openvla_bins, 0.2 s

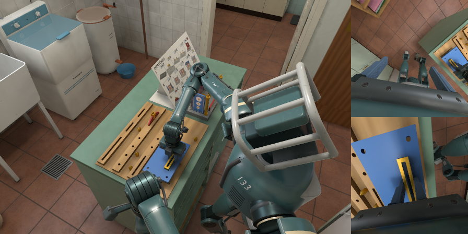R -13 192 1197, 0 67 75, 88 35 -31, 23. L -68 289 691, 1 66 75, -5 -75 66, 110. Base. Camera 1108, -1 -66 -75

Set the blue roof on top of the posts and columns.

141 94 131 128 128 128 26 128 128 128 128 128 128 255 128 128 128
